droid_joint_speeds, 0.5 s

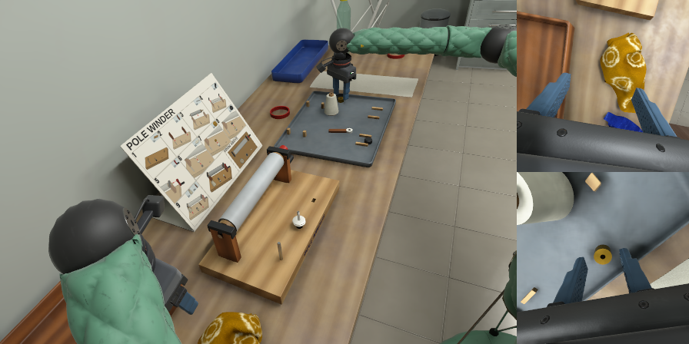R joints 85 49 -81 84 -94 94 -42, 891 -382 38, 0 0 -100, 97 -25 0, 44. L joints 141 95 -113 113 106 -103 -52, 546 622 258, 18 -22 -96, -96 -26 -12, 82. Torso joints 517. Base. Camera 182 702 732, 59 -50 -63, -72 -68 -13

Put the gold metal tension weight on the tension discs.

[-0.03, 0.00, -0.01, 0.00, -0.02, -0.04, 0.00, 0.60, 0.00, 0.00, 0.00, 0.00, 0.00, 0.00, 0.00, 0.26, 0.000, 0.000, 0.000, 0.000]
